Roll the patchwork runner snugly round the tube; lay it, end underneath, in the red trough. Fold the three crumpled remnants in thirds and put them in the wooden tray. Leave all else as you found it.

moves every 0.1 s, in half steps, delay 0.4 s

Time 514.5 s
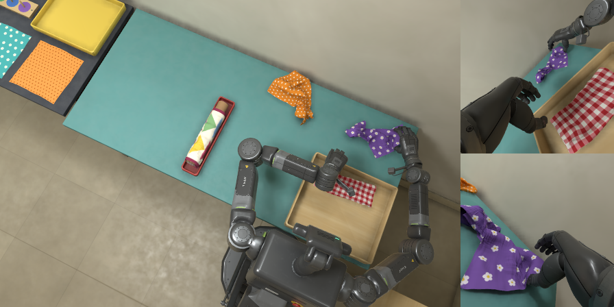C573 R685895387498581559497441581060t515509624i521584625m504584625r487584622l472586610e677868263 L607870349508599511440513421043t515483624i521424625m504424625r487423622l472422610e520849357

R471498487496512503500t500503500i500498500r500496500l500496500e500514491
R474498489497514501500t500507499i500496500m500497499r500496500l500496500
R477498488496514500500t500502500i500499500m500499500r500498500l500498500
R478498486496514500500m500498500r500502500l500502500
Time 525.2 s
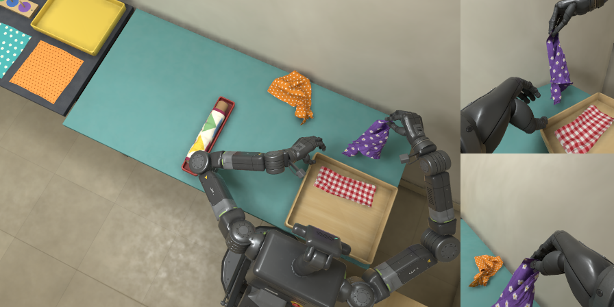C573 R640805375465579551499445584000t514538626i521549625m504548626r488547622l473549609e678824269 L584847355562578493448535422045t515483624i521423625m504423625r487423622l472421610e472858347

R488450496504502505500 L489488499498502490500
R494464499 L493490501
R496482498502502501500
hold
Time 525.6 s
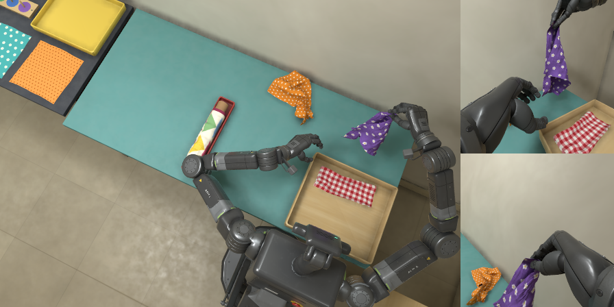C573 R636789376463575555505442582000t514538626i521549625m504548626r488547622l473549609e674816271 L580844356569571490449539423045t515483624i521423625m504422625r487423622l472421610e465858344

hold
R502496496
hold
hold
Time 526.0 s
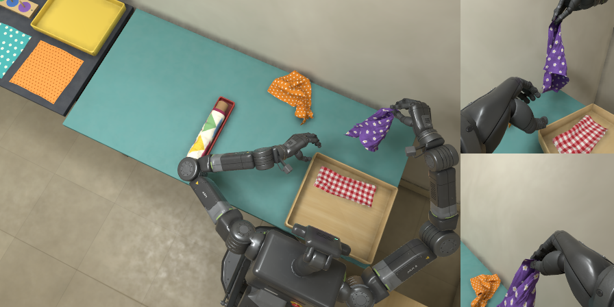C573 R634782376463573557507441581000t514538626i521549625m504548626r488547622l473549609e671812273 L579842356572568489451540423045t515483624i521423625m504422625r487423622l472421610e462858341

hold
hold
R501498494 L502498496
hold
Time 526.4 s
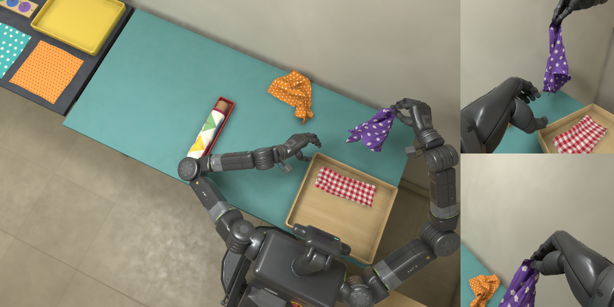C573 R634782376463573557507441580000t514538626i521549625m504548626r488547622l473549609e671812273 L579842356572568489451540423045t515483624i521423625m504422625r487423622l472421610e462858342

L502498496
R501498498
hold
hold
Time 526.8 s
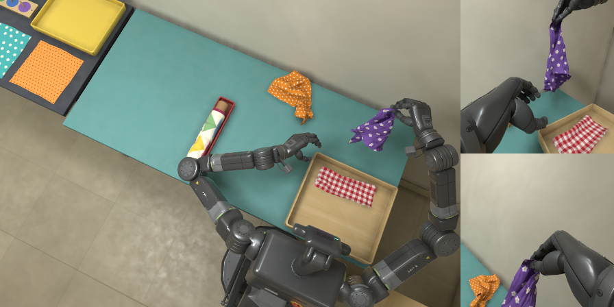C573 R634782376463573557507441580000t514538626i521549625m504548626r488547622l473549609e671812273 L579842356572568489451540423045t515483624i521423625m504422625r487423622l472421610e463858342

hold
R500498496
hold
hold
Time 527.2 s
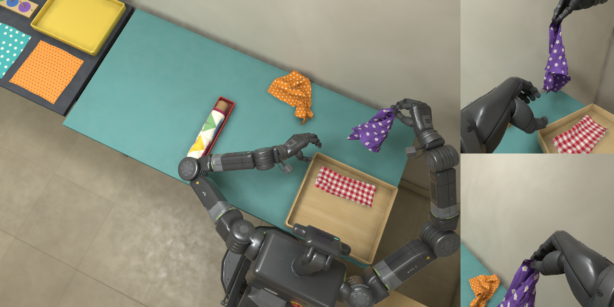C573 R634782376463573557507441580000t514538626i521549625m504548626r488547622l473549609e671812273 L579842356572568489450540423045t515483624i521423625m504422625r487423622l472421610e463858342

hold
hold
hold
hold
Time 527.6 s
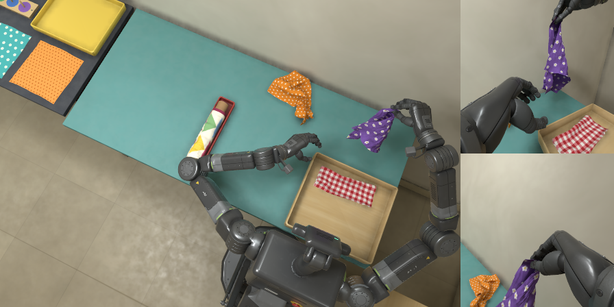C573 R634782376463573557507441580000t514538626i521549625m504548626r488547622l473549609e671812273 L579842356572568489450540423045t515483624i521423625m504422625r487423622l472421610e463858342

hold
hold
hold
hold
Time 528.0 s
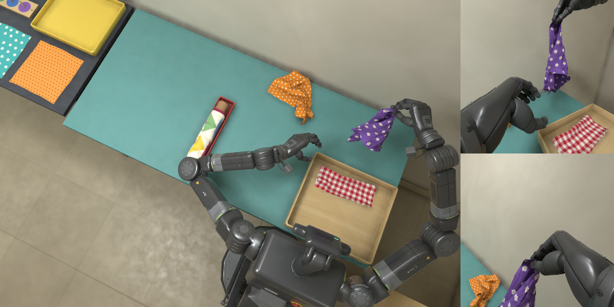C573 R634782376463573557507441580000t514538626i521549625m504548626r488547622l473549609e671812273 L579842356572568489450540423045t515483624i521423625m504422625r487423622l472421610e463858342

hold
hold
hold
hold
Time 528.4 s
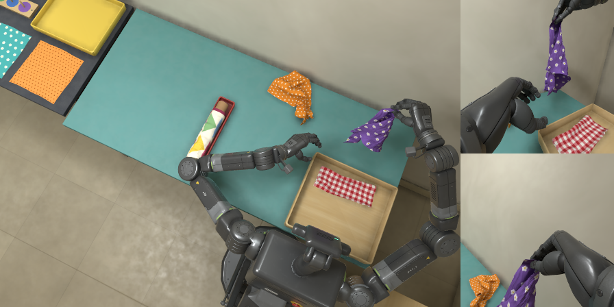C573 R634782376463573557507441580000t514538626i521549625m504548626r488547622l473549609e671812273 L579842356572568489450540423045t515483624i521423625m504422625r487423622l472421610e463858342

hold
hold
hold
hold
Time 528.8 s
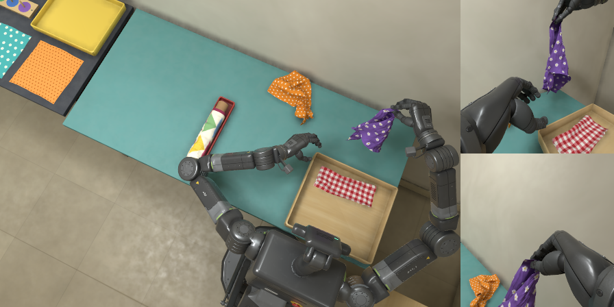C573 R634782376463573557507441580000t514538626i521549625m504548626r488547622l473549609e671812273 L579842356572568489450540423045t515483624i521423625m504422625r487423622l472421610e463858342

hold
hold
hold
hold
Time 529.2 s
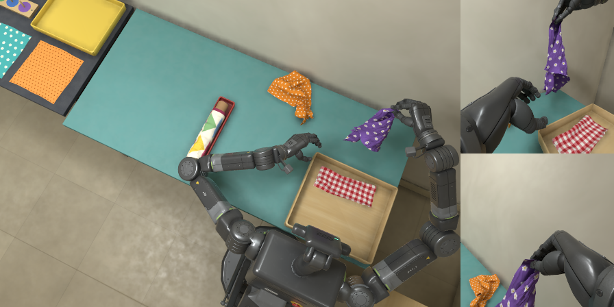C573 R634782376463573557507441580000t514538626i521549625m504548626r488547622l473549609e671812273 L579842356572568489450540423045t515483624i521423625m504422625r487423622l472421610e463858342

hold
hold
hold
hold
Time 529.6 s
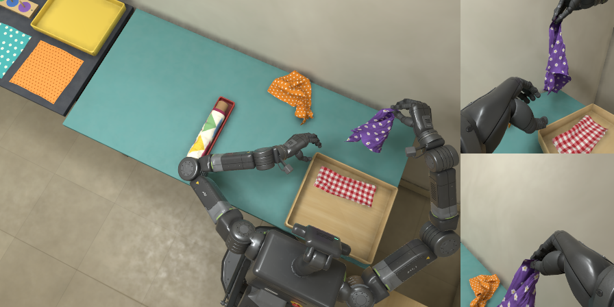C573 R634782376463573557507441580000t514538626i521549625m504548626r488547622l473549609e671812273 L579842356572568489450540423045t515483624i521423625m504422625r487423622l472421610e463858342

hold
hold
hold
hold
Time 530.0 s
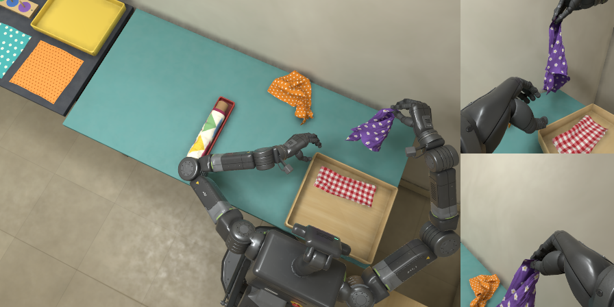C573 R634782376463573557507441580000t514538626i521549625m504548626r488547622l473549609e671812273 L579842356572568489450540423045t515483624i521423625m504422625r487423622l472421610e463858342

hold
hold
L506492510496502495500
L513488523490504490500
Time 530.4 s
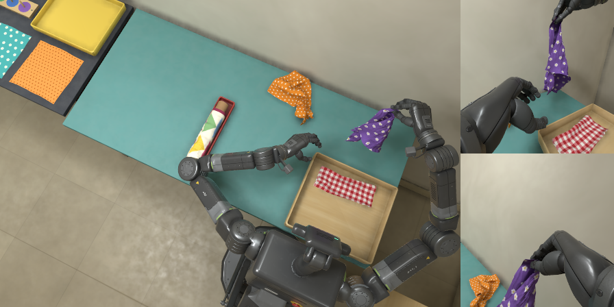C573 R634782376463573557507441580000t514538626i521549625m504548626r488547622l473549609e671812273 L579842356572568489450540423045t515483624i521423625m504422625r487423622l472421610e463858342

L523482542481508485500
L529478552476508481500
L532476558473508479500
L533478556471508478500
L538480548473508479500
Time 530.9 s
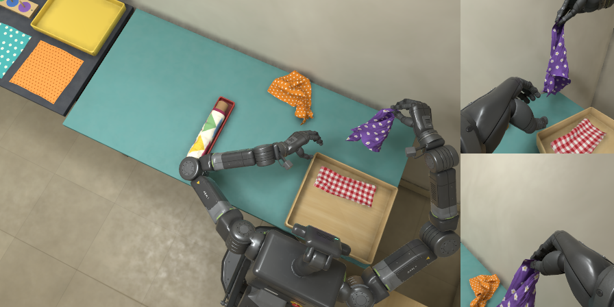C573 R634782376463573557507441580000t514538626i521549625m504548626r488547622l473549609e671812273 L581841359575564485451539422045t515483624i521423625m504422625r487423622l472421610e464859342

L544482537475506480500
L549486526476502481500
L553488519475500482500
L554490513475500482500
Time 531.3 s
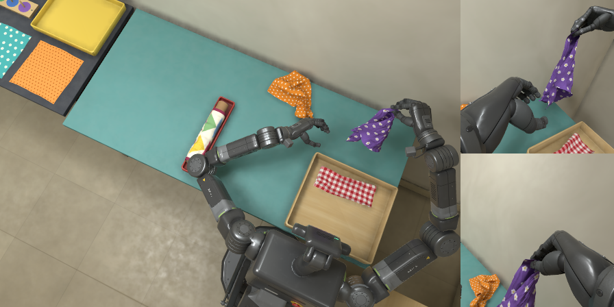C573 R634782376463573557507441580000t514538626i521549625m504548626r488547622l473549609e671812273 L587836370582549469451531419045t515483624i521423625m504422625r487423622l472421610e471862345

L553492510477502483500
L547494505484500487500
L539494498490500493500
L531494494
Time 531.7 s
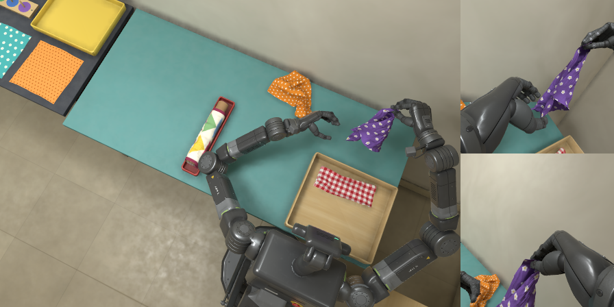C573 R635782376463573557507441580000t514538626i521549625m504548626r488547622l473549609e671812272 L598833375586532460452523415045t515483624i521423625m504422625r487423622l472421610e482867349

L523494492
L515496492
L511496492
hold
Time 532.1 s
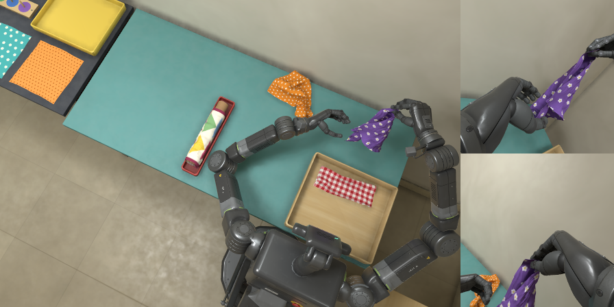C573 R635782376463573557507441580000t514538626i521549625m504548626r488547622l473549609e671812272 L607832376588521457453518413045t515483624i521423625m504422625r487423622l472421610e491870350

hold
hold
hold
hold
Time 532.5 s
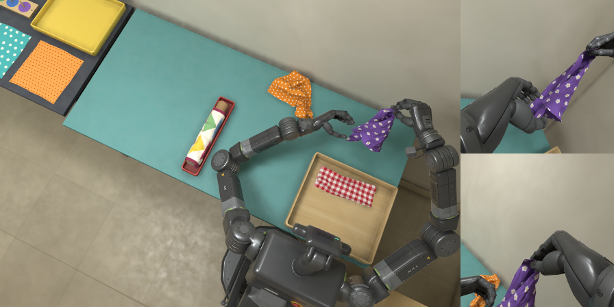C573 R635782376463573557507441580000t514538626i521549625m504548626r488547622l473549609e671812272 L610831375588521457453518413045t515483624i521423625m504422625r487423622l472421610e495870351

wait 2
L500498496498500499500
L503500495
L509500491
L512500490
L515500490
L513502489500498500500
L511502488
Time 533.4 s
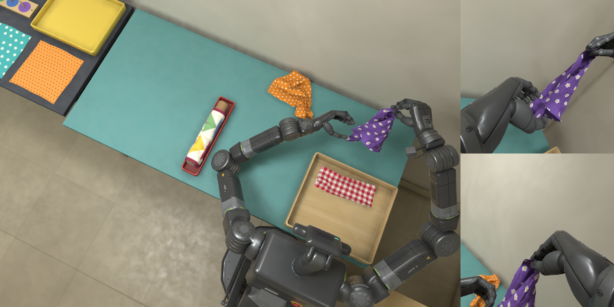C573 R635782376463573557507441580000t514538626i521549625m504548626r488547622l473549609e671812272 L610831375588520457453517413045t515483624i521423625m504422625r487423622l472421610e495870351

L505500487
L501498485
L498498483
L494498481e492498502
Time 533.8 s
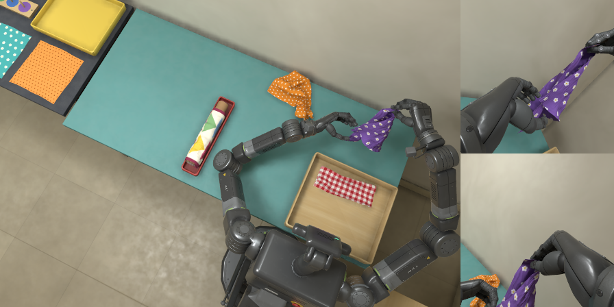C573 R635782376463573557507441580000t514538626i521549625m504548626r488547622l473549609e671812272 L613832374588520457454517413045t515483624i521423625m504422625r487423622l472421610e497870351

L494498481
L493498483
L497496485
L496498486
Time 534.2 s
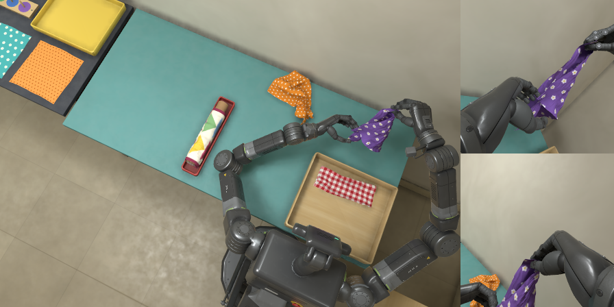C573 R635782376463573557507441580000t514538626i521549625m504548626r488547622l473549609e671812272 L614832371588520457454517413045t515483624i521423625m504422625r487423622l472421610e497871351

hold
L497498496
hold
L499498497
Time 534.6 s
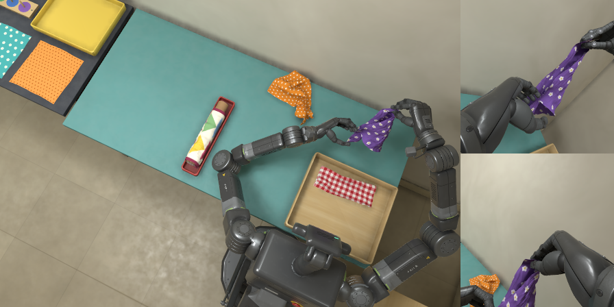C573 R635782376463573557507441580000t514538626i521549625m504548626r488547622l473549609e671813273 L613832368588520458454517413045t515483624i521423625m504422625r487423622l472421610e495871351

hold
hold
L502496496498498499500
L503496495498494499500r500501500
L508496493497492496500t500495500i500502500m500501500
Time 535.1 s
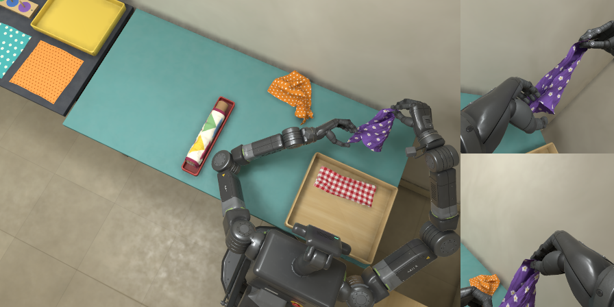C573 R635782376463573557507441580000t514538626i521549625m504548626r488547622l473549609e671813273 L613833367588520457454517413045t515483624i521423625m504422625r487423622l472421610e495871351

L511496492496490495500t500499500i500501500m500502500l500501500
L511496492494488494500t500497500i500502500m500501500r500504500l500506500
L511494492496486495500t500493499i500504500m500502500r500506500
L511492492496486495500t500499500i500501500m500500501r500503500l500502500
L510492494496488495500t500496500i500502500m500502500r500503500l500503500
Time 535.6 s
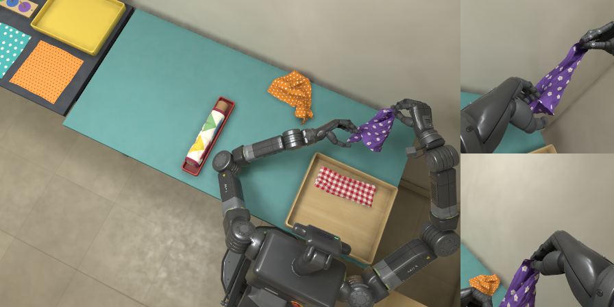C573 R635782376463573557507441580000t514538626i521549625m504548626r488547622l473549609e671813273 L613832367590519460457516411044t515483624i521424625m504423625r487423622l472421610e496872350

L510490494496488495500t500502501m500502500r500499500l500499500
L510492494496488495500t500499500m500501500r500502500l500503500
L510490494496488495500t500494499i500504500m500502500r500503500l500503500
L510490494496490495500t500498500i500503500m500504500r500501500l501501500
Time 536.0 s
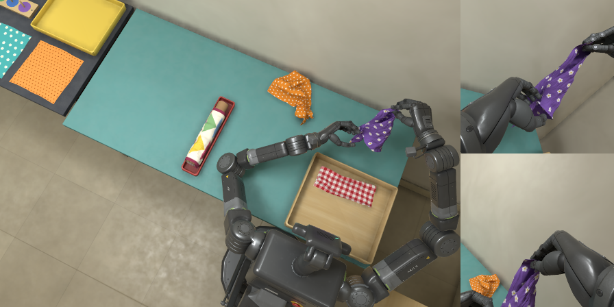C573 R635782376463573557507441580000t514538626i521549625m504548626r488547622l473549609e671813273 L616832366593514468466515407036t515477624i521427625m504424625r487428622l472426610e501877349

L509490496496490495500t500497500i500501500m500501500r500503500l501502500
L508492498497490496500t500502500i500501500m500502500r500499500l500499500e521508495
L506494497497492496500t500499500r500503500l500503500
Lt500495499i500503499r500503500l500504500
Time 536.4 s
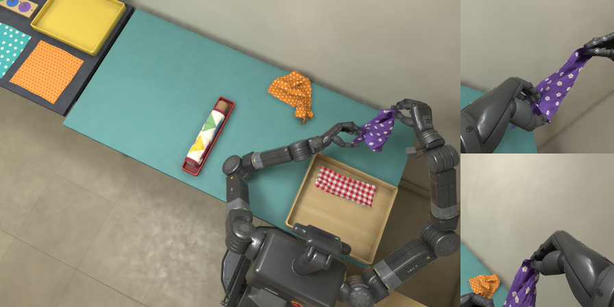C573 R635782376463573557507441580000t514538626i521549625m504548626r488547622l473549609e671813273 L618830366596511475474513404033t515476624i521429625m504426625r487430622l472428610e507881347

Lt500499500i500501500r500501500l500501500
L499496497t500503500i500499500m500501500r500497500l500497500
Lt500504501
hold
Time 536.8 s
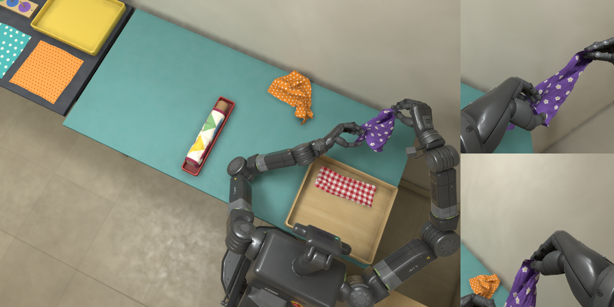C573 R635782376463573557507441580000t514538626i521549625m504548626r488547622l473549609e671813273 L620828366598507481480511403029t515475624i521431625m504429625r487431622l472429610e511882346

hold
hold
hold
hold
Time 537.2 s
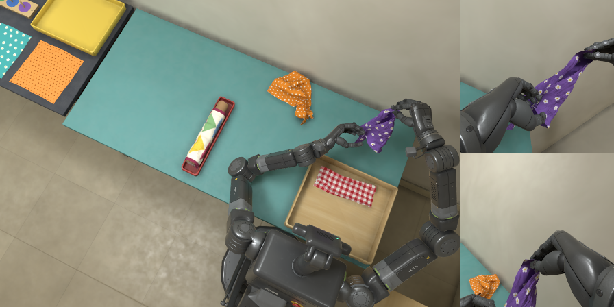C573 R635782376463573557507441580000t514538626i521549625m504548626r488547622l473549609e671813273 L621828365598507481481511402029t515475624i521431625m504430625r487431622l472429610e512883346

L498498499501496503500
L499498497503490504500t500499500i500501500m500501500r500501500l500501500
L502498496503484506500t500495499r500505500l500505500
L502500496504482509500t500498500m500502500r500502500l500502500
L502498496504480509500t500497499m500501500r500504500l500504499
L502498496506480510500t500494499i500502500m500501500
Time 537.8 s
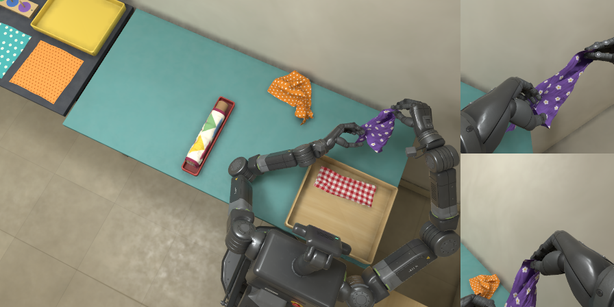C573 R635782376463573557507441580000t514538626i521549625m504548626r488547622l473549609e671813273 L621828366598508483482511402030t515476625i521431625m504430625r487430622l472428610e512883346

L505498496506478510500t500501500i500499500r500501500l500500499
L504500497505478512500t500497500i500501500m500501500r500502500l500501500
L504500497503478511500t500502501m500502500r500499500l500499501
L501500498502478508500t500499500i500501500m500501500r500502500l500502501
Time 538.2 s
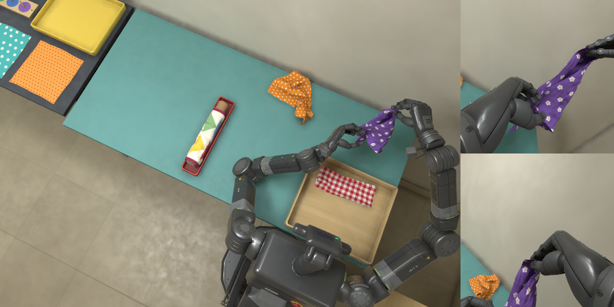C573 R635782376463573557507441580000t514538626i521549625m504548626r488547622l473549609e671813273 L621829366599514496494513401025t515472624i521432625m504432625r487434622l472433609e517883346

L503498499502478508500t500495499i500503500m500502500r500502500l500502500e528482503
L503498499502478508500t500498500i500504500m500504500e519470510
L503498499502478508500e514460517
L503498499502478508500i500499500m499500500r500502500l500502500e514458517
